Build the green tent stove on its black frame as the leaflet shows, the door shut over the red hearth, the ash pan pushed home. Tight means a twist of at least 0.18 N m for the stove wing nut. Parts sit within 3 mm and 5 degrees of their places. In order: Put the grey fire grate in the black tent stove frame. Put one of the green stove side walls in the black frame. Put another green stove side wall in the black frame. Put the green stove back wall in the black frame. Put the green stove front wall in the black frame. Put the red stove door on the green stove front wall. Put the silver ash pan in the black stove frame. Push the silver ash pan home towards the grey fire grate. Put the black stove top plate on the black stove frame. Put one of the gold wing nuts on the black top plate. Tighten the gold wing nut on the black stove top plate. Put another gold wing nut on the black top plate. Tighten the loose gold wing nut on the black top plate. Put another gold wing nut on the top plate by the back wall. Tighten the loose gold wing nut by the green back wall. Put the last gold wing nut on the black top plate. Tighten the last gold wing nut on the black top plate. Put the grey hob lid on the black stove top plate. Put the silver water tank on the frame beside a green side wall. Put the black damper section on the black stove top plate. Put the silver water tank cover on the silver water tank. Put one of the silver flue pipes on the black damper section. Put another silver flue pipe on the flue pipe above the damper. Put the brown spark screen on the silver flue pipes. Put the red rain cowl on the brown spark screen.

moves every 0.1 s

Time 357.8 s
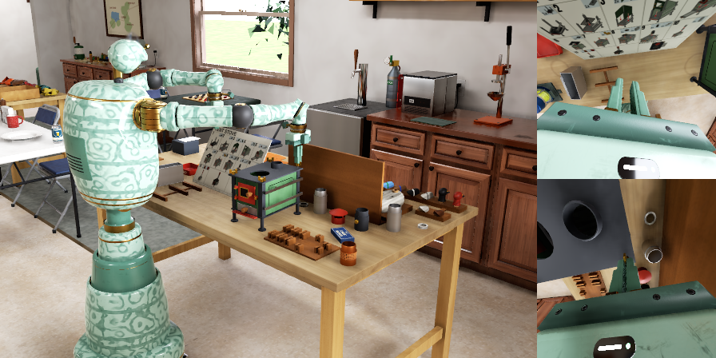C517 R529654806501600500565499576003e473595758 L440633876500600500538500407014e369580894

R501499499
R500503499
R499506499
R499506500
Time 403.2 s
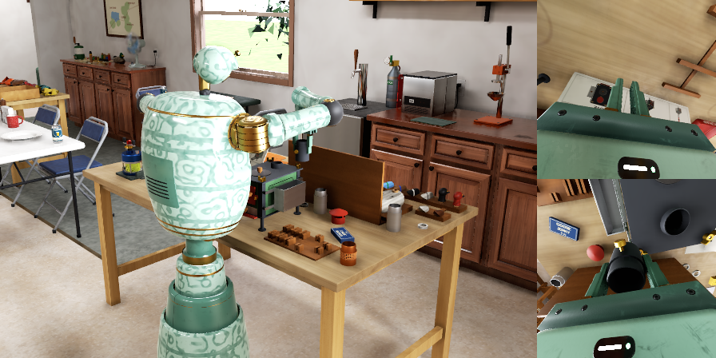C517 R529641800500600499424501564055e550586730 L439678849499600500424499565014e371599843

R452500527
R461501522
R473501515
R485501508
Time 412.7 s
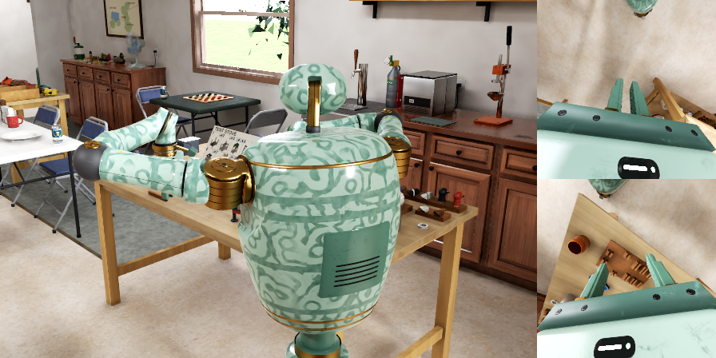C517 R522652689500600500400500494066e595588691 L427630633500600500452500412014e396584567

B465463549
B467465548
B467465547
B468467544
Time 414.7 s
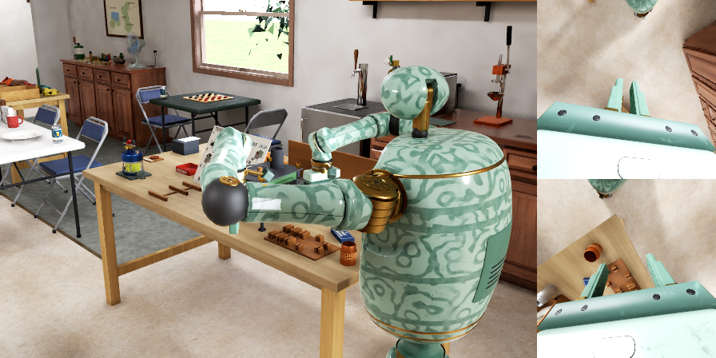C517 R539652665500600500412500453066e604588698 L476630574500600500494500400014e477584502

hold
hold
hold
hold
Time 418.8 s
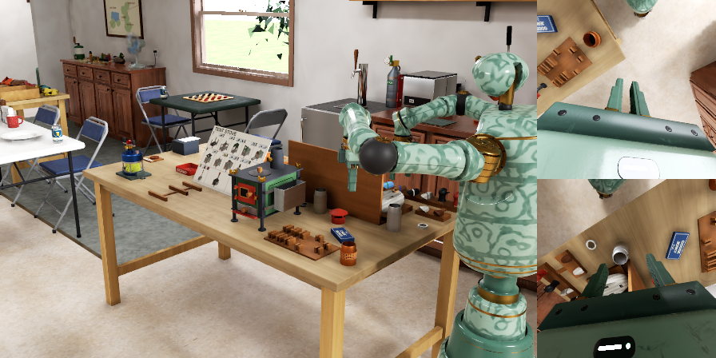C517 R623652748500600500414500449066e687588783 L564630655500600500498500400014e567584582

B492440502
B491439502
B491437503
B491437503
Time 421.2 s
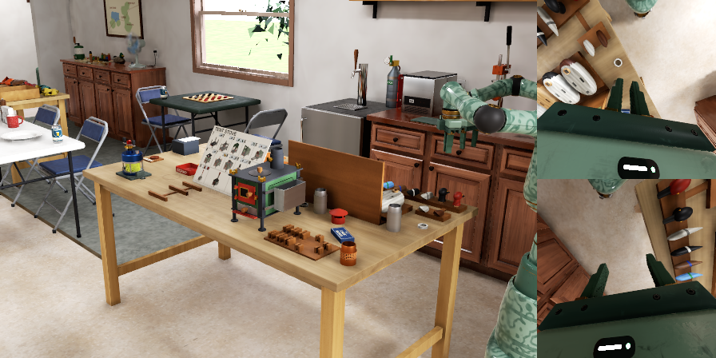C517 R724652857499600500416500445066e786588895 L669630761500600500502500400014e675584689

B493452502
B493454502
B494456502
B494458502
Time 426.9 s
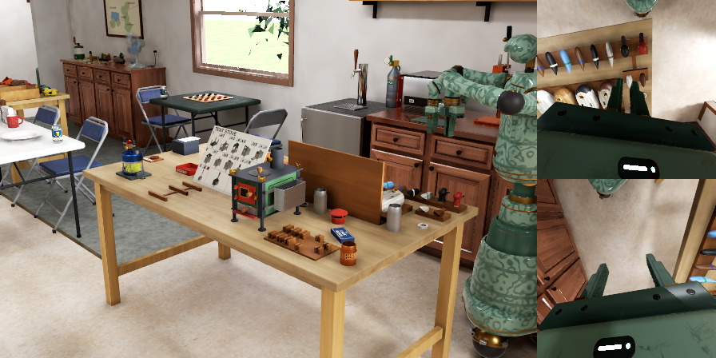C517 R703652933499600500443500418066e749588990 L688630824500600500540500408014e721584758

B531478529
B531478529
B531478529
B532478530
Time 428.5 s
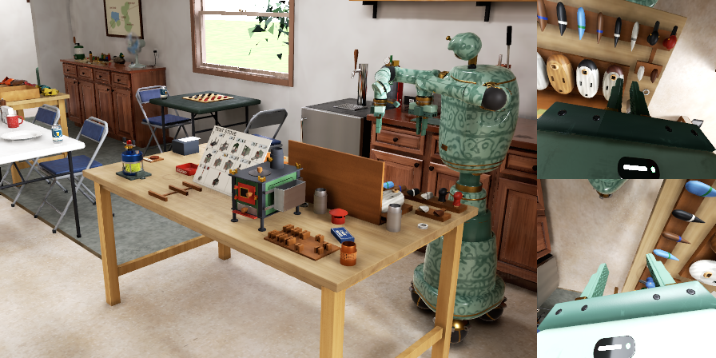C517 R637652937500600500474500403066e661588999 L660630829500600500568500427014e714584779

B527481526
B527481525
B526482524
B525482523
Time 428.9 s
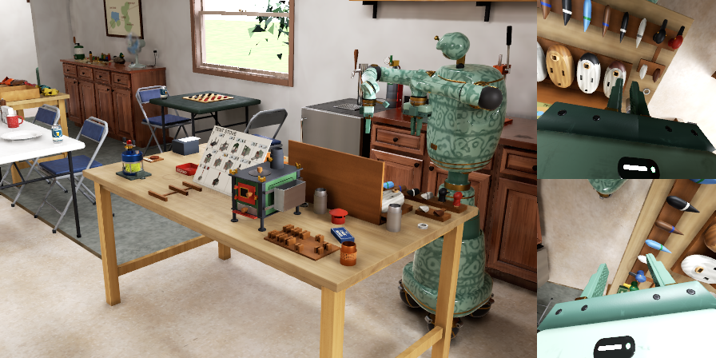C517 R623652935500600500481500402066e642588999 L654630829500600500573500432014e711584783

B524482523
B524483522
B523484521
B521485520
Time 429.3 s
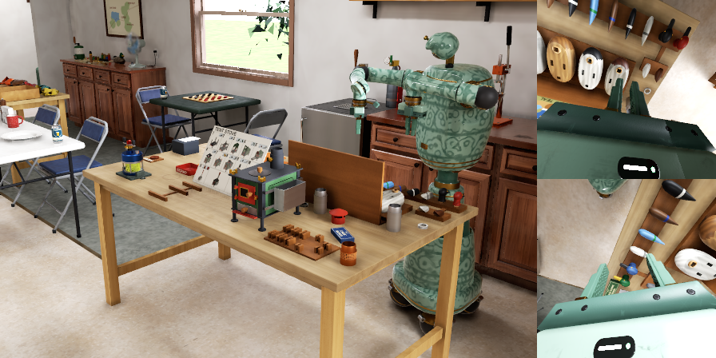C517 R611652932500600500487500401066e625588999 L649630828500600500578500437014e708584786

B520486519
B519486518
B518487517
B517488516
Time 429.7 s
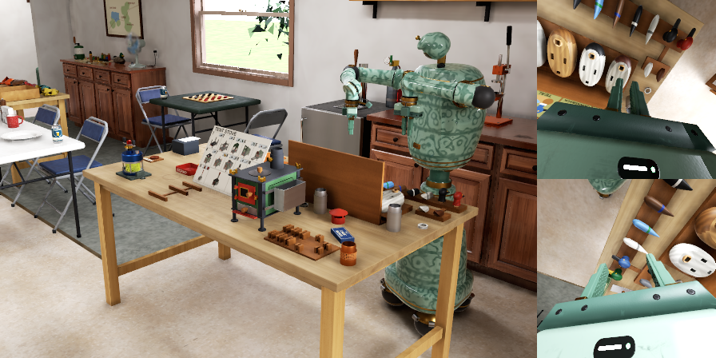C517 R602652930500600500493500400066e611588999 L645630828500600500581500441014e706584789

B515489514
B514489513
B513490512
B512491511
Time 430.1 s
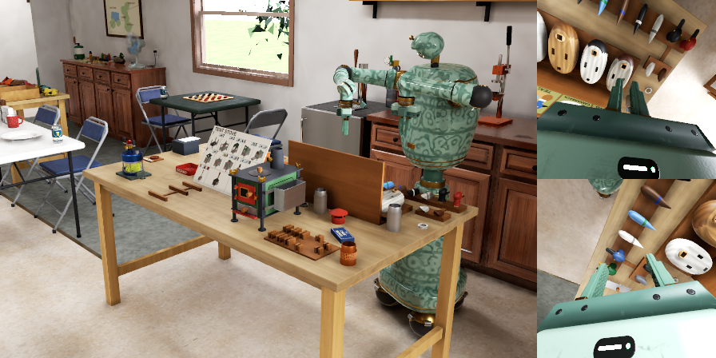C517 R595652927500600500496500400066e601588999 L641630827500600500583500444014e705584791

B510493510
B509494509
B507495507
B506495506
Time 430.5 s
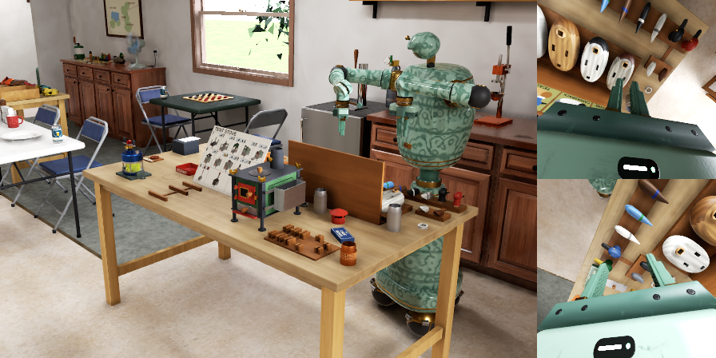C517 R591652925500600500499500400066e594588998 L640630827500600500584500446014e704584792

B505496504
B503497503
hold
hold
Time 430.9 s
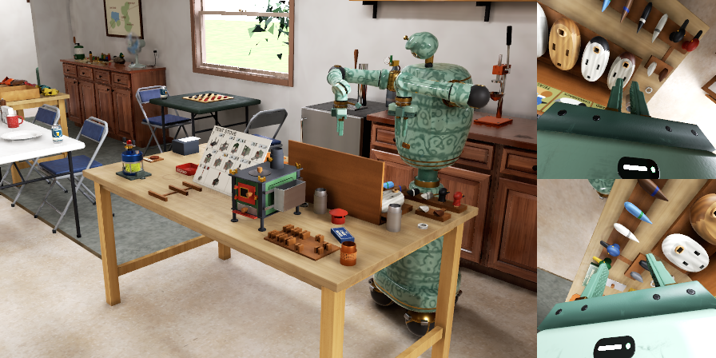C517 R589652925500600500500500400066e592588998 L639630827500600500585500447014e703584792

hold
hold
hold
R494502504500502500470
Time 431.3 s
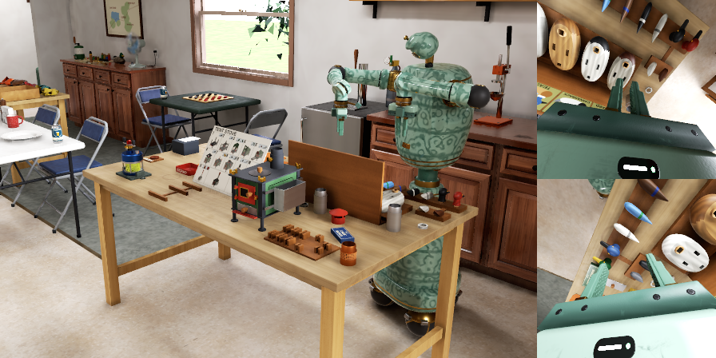C517 R589652925500600500499500400064e592588998 L639630827500600500585500447014e703584792

R486504509500505500500
R475507516500508500500
R464510522500511500500
R457514526500514500500
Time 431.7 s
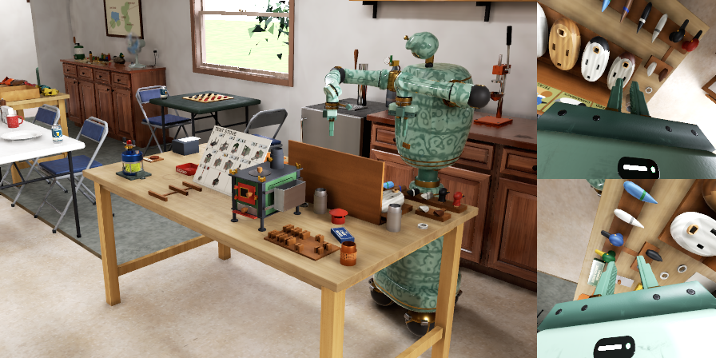C517 R577656933500600500486500401036e593591999 L639630827500600500585500447014e703584792

R452518529500516500500
R451521530500517501500
R452525530500517501500
R454530529500517501500
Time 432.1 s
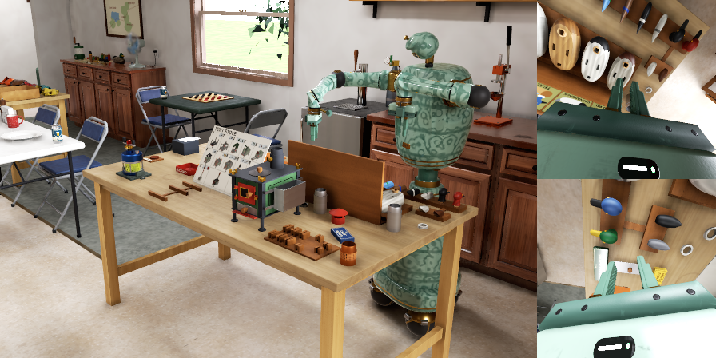C517 R556666945500600499462500407036e594596999 L639630827500600500585500447014e703584792

R456534526500516501500
R460539524501516501500
R464542521501516501500
R469542518500515501500
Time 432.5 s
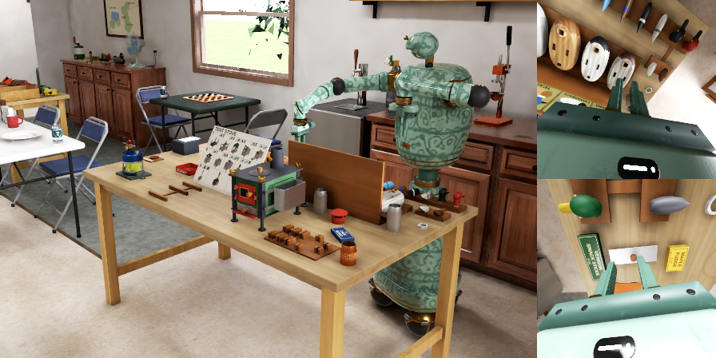C517 R540683955501600500442501419036e593605999 L639630827500600500585500447014e703584792

R475539514500513501500
R483529510500510501500
R489519506500506501500
R494509502500503501500
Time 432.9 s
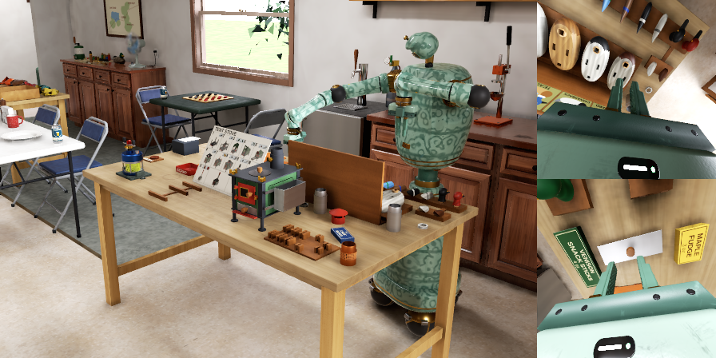C517 R533694959501600500432501427036e593614993 L639630827500600500585500447014e703584792

R498503500
R500500500500500501500
hold
hold
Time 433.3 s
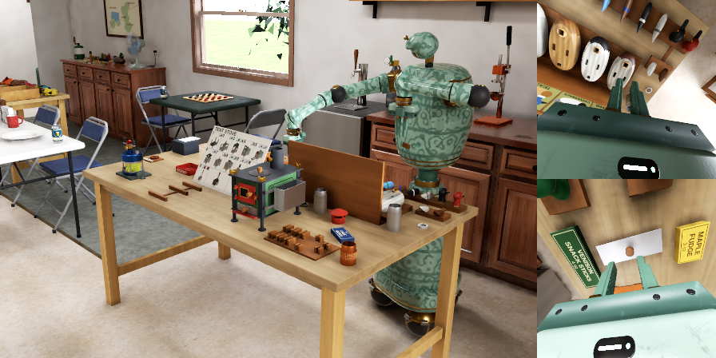C517 R533694959500600500432500427036e593614992 L639630827500600500585500447014e703584792

hold
hold
R500506496500498500500
R499514493500497500500
R498522494
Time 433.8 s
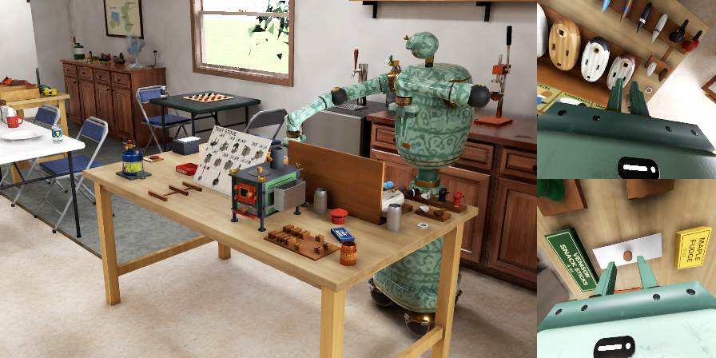C517 R533698957500600500434500425036e593616989 L639630827500600500585500447014e703584792

R498526497
R500524499
R501517500
R500508500
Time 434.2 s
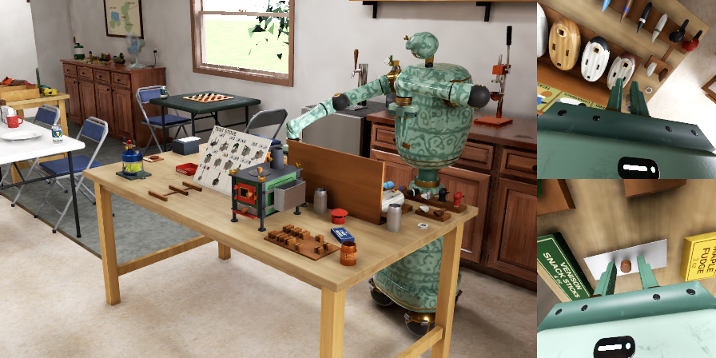C517 R533707957500600500433500425036e595623981 L639630827500600500585500447014e703584792

hold
hold
hold
R500499500500499500464
hold
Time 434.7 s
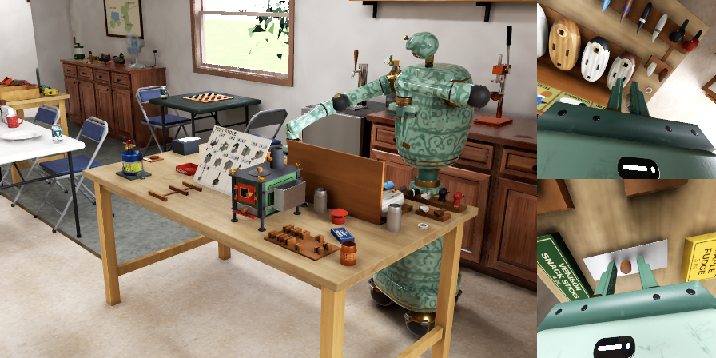C517 R532708957500600500434500425022e595623980 L639630827500600500585500447014e703584792

hold
hold
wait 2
R501495501
R501487501
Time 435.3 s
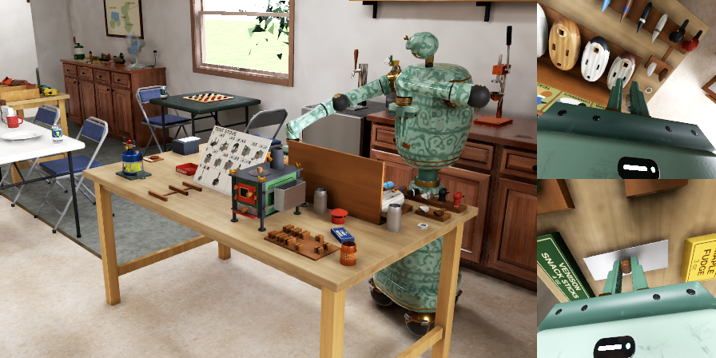C517 R533707957500600500434500425017e595623981 L639630827500600500585500447014e703584792

R503475500
R508465499e494474532
R512454498499494500500e495467536
R515445497499483499500
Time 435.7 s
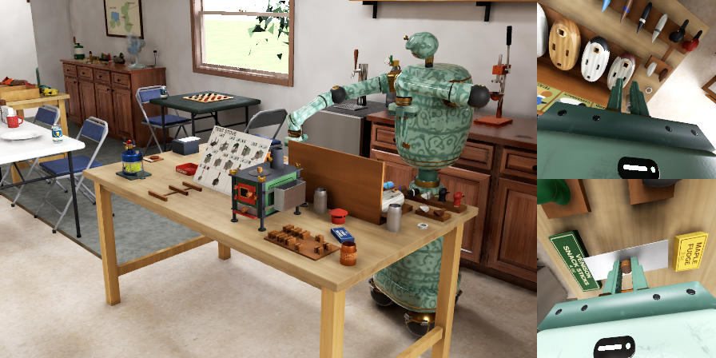C517 R535693956499600500437500423017e593613993 L639630827500600500585500447014e703584792

R520441494500473499500
R527444490500466499500
R535452485500463499500
R544460481500461499500
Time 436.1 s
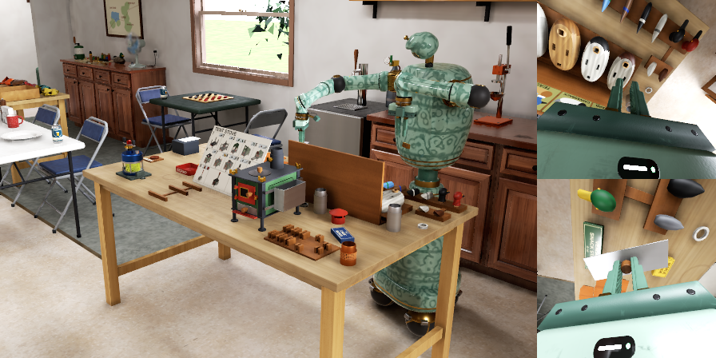C517 R546671952499600500477500403017e594601999 L639630827500600500585500447014e703584792

R551466478500460499500
R554469477500461499500
R554470476500461499500
R555470476500461499500
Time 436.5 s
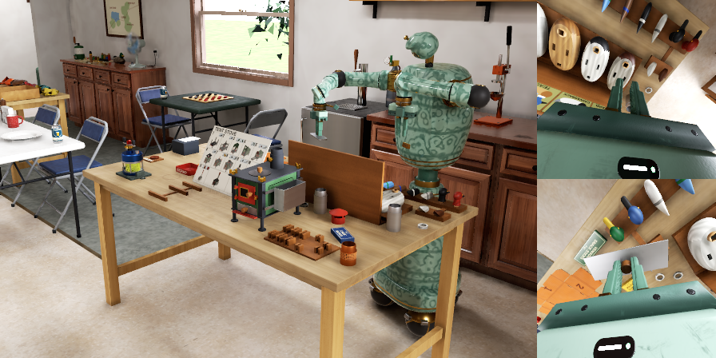C517 R568657943499600500534500406017e596596999 L639630827500600500585500447014e703584792

R555469476500461499500
R555469476500460499500
R553471478500462499500
R549474480500465499500
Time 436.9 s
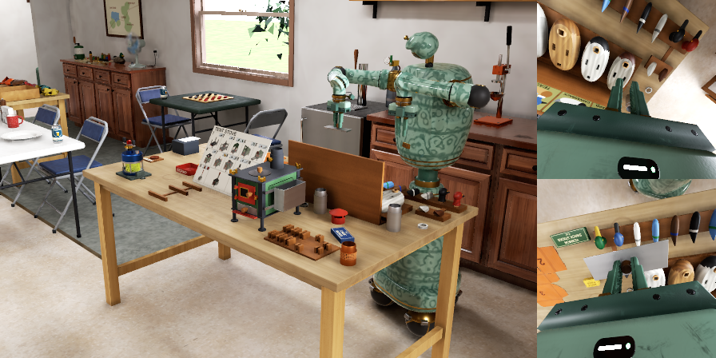C517 R590645933499600500579500438017e594590999 L639630827500600500585500447014e703584792

R539478483500471499500
R529484487500479499500
R517490492500488500500
R507496497500495500500
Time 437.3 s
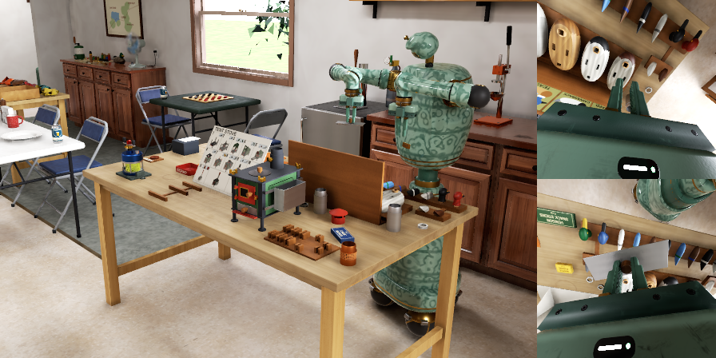C517 R603638928500600500594500466017e593586999 L639630827500600500585500447014e703584792

hold
hold
hold
B499501499
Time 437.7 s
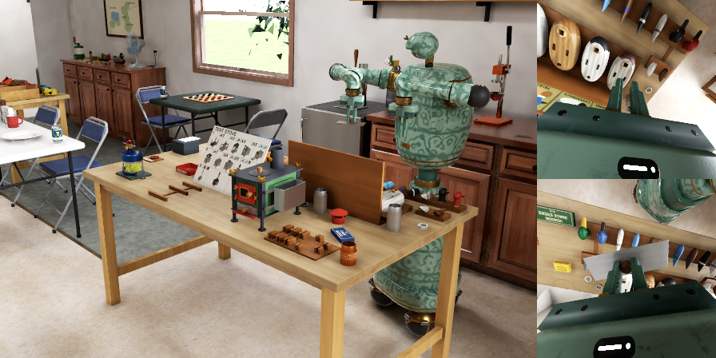C517 R603638928500600500594500467017e593586999 L639630827500600500585500447014e703584792

B497502497
B493504493
B489507489
B485510486
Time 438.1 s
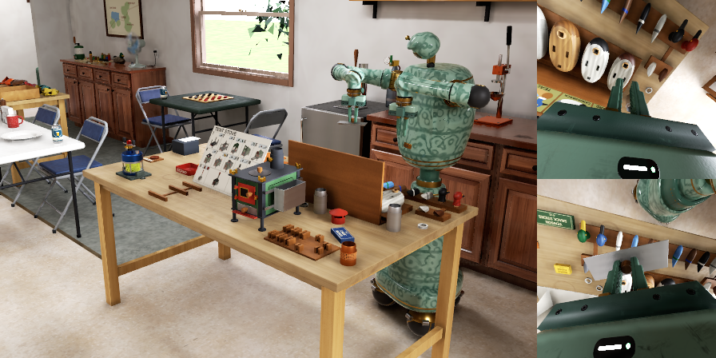C517 R606638929500600500594500465017e597586999 L640630828500600500584500445014e704584792

B481513482
B477515478
B474518475
B471520472
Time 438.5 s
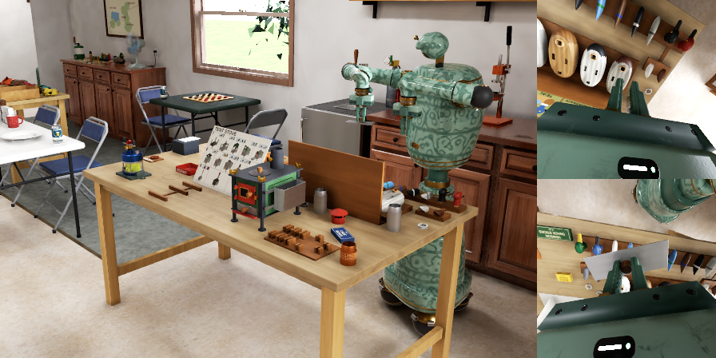C517 R617638933500600500591500459017e613586999 L645630829500600500580500440014e706584790

B468522469
B466524466
B463526464
B461527462
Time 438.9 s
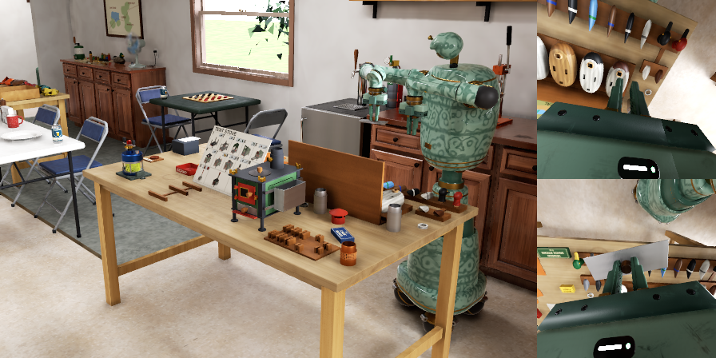C517 R635638938500600500587500450017e638586999 L653630832500600500574500433014e710584786

B459529460
B456531457
B454532455
B454532455
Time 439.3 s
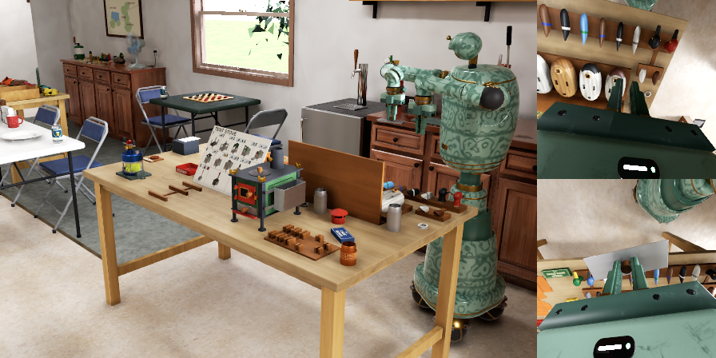C517 R658638941500600500580500440017e670586999 L663630833500600500565500424014e713584782

B453534454
B452535453
B452534453
B451534452
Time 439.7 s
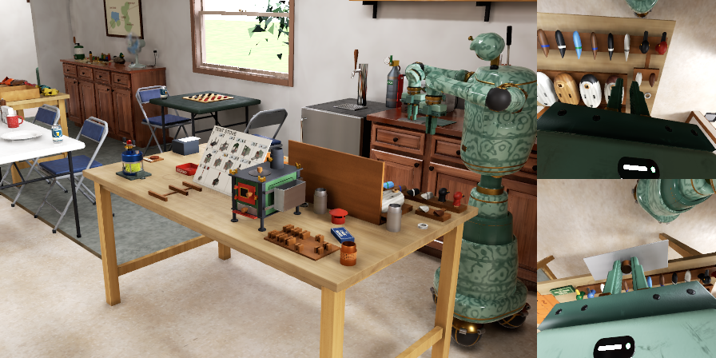C517 R684638941500600500571500430017e706586999 L674630834500600500554500416014e717584775

B451535452
B453534453
B454533454
B455532455
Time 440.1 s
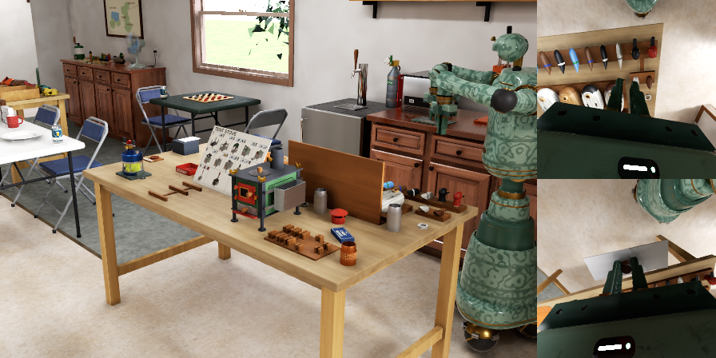C517 R710638937500600500561500420017e741586999 L685630833500600500542500409014e719584769

B455532456
B457530458
B459528460
B461527462
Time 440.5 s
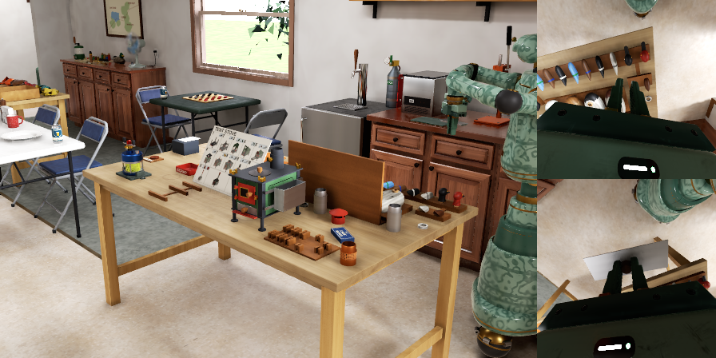C517 R733638931500600500550500413017e773586993 L695630831500600500530500405014e721584763

B464525465
B466524467
B469521470
B473519474
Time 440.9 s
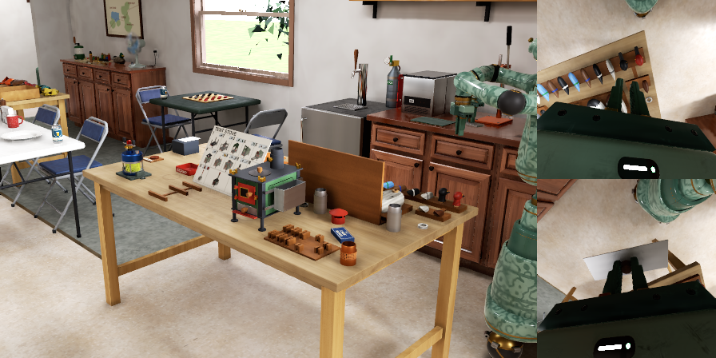C517 R751638924500600500541500409017e796586982 L703630828500600500520500402014e722584758

B476517476
B479514480
B482511483
B486509487
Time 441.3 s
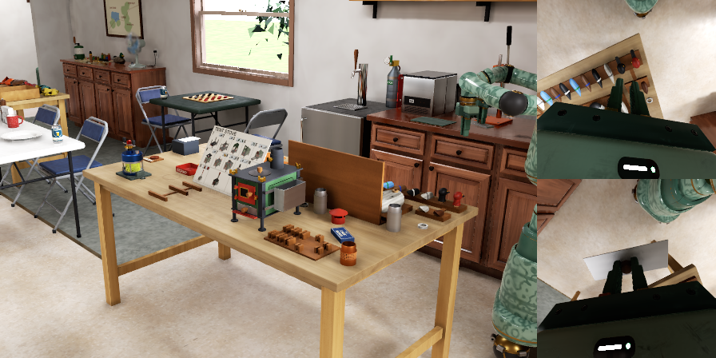C517 R761638919500600500535500407017e810586974 L707630826500600500514500401014e722584755

B490507490
B494504494
hold
R500499501
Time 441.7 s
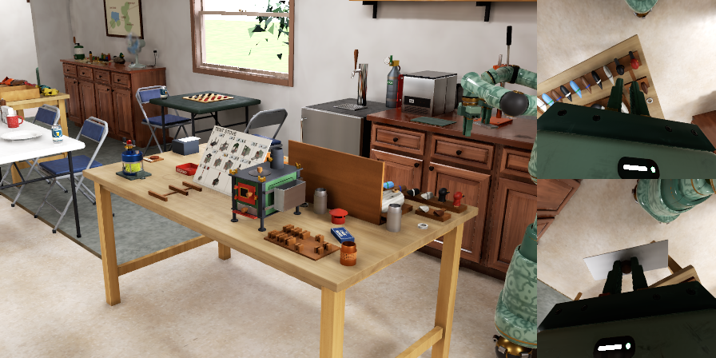C517 R764638917500600500534500406017e814586971 L708630825500600500512500401014e722584754

hold
hold
hold
hold
